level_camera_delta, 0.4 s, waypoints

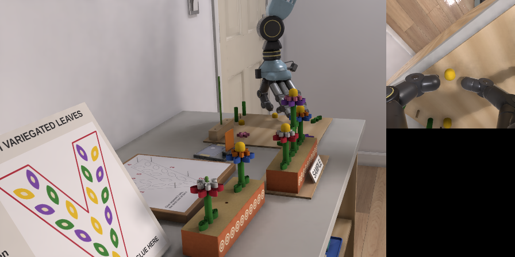R 251 412 1500, 3 100 -5, 43 -6 -90, 32, tips 0 -28 158, 30 125 157, 0 26 160, -30 124 157. Camera 442, -2 29 96, 100 7 0

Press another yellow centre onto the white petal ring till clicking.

R501518499500500500487t500506500i500500500m500492500r500500500
